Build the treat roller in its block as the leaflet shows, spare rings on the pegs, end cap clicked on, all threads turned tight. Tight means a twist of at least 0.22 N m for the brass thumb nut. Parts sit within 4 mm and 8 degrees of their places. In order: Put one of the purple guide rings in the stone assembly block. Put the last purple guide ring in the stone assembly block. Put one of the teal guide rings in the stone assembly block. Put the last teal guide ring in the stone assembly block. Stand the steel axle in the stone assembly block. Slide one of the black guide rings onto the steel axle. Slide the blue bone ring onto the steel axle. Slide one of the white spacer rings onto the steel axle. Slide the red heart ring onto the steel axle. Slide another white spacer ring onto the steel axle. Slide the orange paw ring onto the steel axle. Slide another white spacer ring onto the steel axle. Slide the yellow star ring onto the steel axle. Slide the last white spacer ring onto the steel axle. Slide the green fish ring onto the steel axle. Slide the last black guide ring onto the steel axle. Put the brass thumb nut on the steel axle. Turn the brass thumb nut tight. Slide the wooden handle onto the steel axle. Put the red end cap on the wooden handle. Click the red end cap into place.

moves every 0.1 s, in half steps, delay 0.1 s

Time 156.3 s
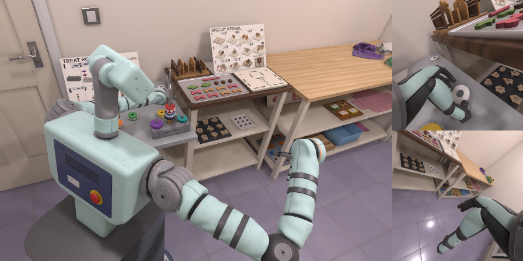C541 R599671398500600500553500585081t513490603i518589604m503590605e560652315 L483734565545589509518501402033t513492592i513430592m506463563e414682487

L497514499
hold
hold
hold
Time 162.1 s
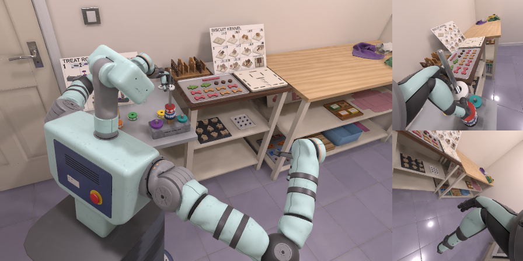C541 R599671398500600500553500585081t513490603i518589604m503590605e560652315 L483670516545588483467499406026t514487591i513434591m506463557e386661495

L497546499
L497558499
L497566499
L497566499
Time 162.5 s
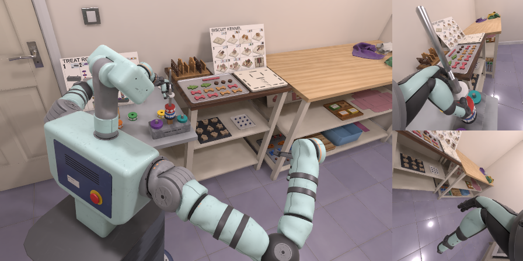C541 R599671398500600500553500585081t513490603i518589604m503590605e560652315 L483682516545588483467499406026t514487591i513434591m506463557e385667494

L497560499
L497546499
L497530499
L497514499
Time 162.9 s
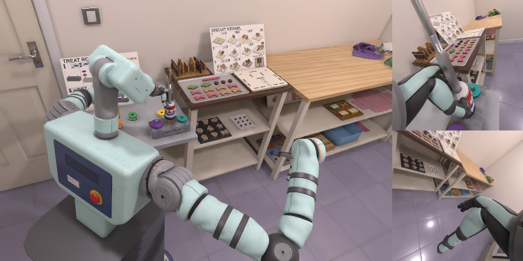C541 R599671398500600500553500585081t513490603i518589604m503590605e560652315 L483694516545588483467499406026t514487591i513434591m506463557e383675491

hold
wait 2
Lt500498500i500502501
Lt501502506i499497508m500500501
Lt500509512i498487513m500500503
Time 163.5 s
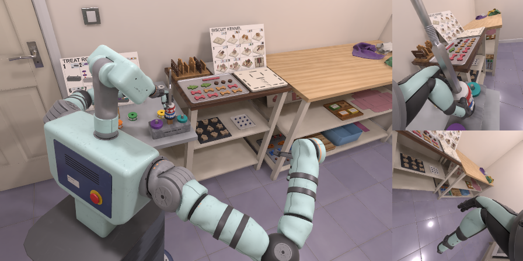C541 R599671398500600500553500585081t513490603i518589604m503590605e560652315 L483696516545588483467499406026t514487591i513434591m506463557e383676490

Lt499517513i498475509m500500505
Lt499520508i499481507
Lt501515502i502492501m500500503
L497498499t499507499i502499500
